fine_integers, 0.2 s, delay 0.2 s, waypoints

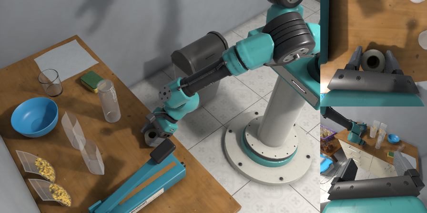R 470 -244 1184, 81 51 -29, 59 -73 34, 94. L 819 84 830, 72 1 -69, 1 -100 0, 55. Camera 1028 661 1761, -25 -57 -78, -89 45 -4
46952,-24431,118392,-21813,-10915,-17923,9400,81859,8446,82992,-28811,-187,-12359,5508

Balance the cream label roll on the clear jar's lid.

46953,-24430,118393,-21812,-10916,-17923,9400,81861,8215,87894,-28790,-155,-12411,5000
